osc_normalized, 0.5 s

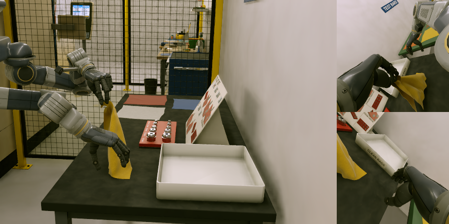R 548 -219 108, 15 6 -99, 95 26 16, 60, tips 15 9 124, 21 84 126, 4 85 125, -12 85 122, -28 87 109. L 468 37 238, 38 -26 -89, -57 69 -45, 0, tips 12 -38 124, 25 -49 125, 6 -54 126, -10 -43 56, -22 -42 51. Base. Camera 771 -1197 554, -5 96 -27, 100 6 2

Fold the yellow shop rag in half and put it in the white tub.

[-0.201, -0.134, 0.116, 0.041, -0.160, 0.158, -0.26, 0.000, 0.000, 0.000, 0.000, 0.000, 0.000, 0.000, 0.000, 0.000, 0.000, 0.000, 0.000, 0.000, 0.000, 0.000, 0.071, 0.012, 0.276, -0.245, -0.186, 0.417, 1.00, 0.000, 0.000, 0.000, 0.000, 0.000, 0.000, 0.000, 0.000, 0.000, 0.000, 0.000, 0.000, 0.000, 0.000, 0.000, 0.000, 0.000, 0.000]
